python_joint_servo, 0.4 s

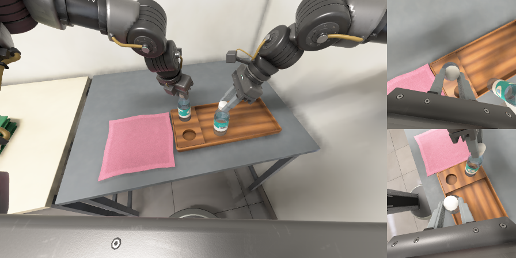R joints 108 35 -98 114 -57 19 -95, 481 -96 216, -2 48 -88, 100 5 0, 31. L joints 116 12 -116 104 -54 -1 -25, 575 56 174, 35 -17 -92, -45 -89 0, 29. Torso joints 686. Base. Camera 123 3 571, 58 1 -81, 2 -100 0
right.servo_j([1.887, 0.613, -1.702, 1.996, -0.991, 0.340, -1.665])
right.gripper.move(0.031)
left.servo_j([2.023, 0.215, -2.031, 1.815, -0.948, -0.020, -0.437])
left.gripper.move(0.029)
torso.move(0.686)
base.move(0.000, 0.000, 0.000)

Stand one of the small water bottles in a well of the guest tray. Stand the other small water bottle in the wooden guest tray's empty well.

right.servo_j([1.888, 0.613, -1.701, 1.998, -0.992, 0.340, -1.663])
right.gripper.move(0.024)
left.servo_j([2.019, 0.231, -2.030, 1.847, -0.941, -0.049, -0.426])
left.gripper.move(0.024)
